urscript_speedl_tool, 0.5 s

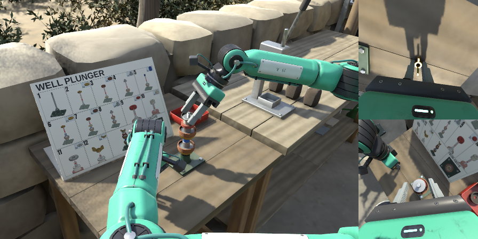R 53 466 758, -54 83 -16, -29 0 96, 56. L -53 633 598, 0 100 1, -60 1 -80, 20. Camera 654, 3 54 84, 100 -5 0

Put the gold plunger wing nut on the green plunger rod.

speedl(in_tool([-0.089, 0.003, -0.145, 0.00, 0.00, 0.00]), a=5) # right
rq_move(126) # right
speedl(in_tool([-0.002, -0.046, -0.167, 0.00, 0.00, 0.00]), a=5) # left
rq_move(233) # left
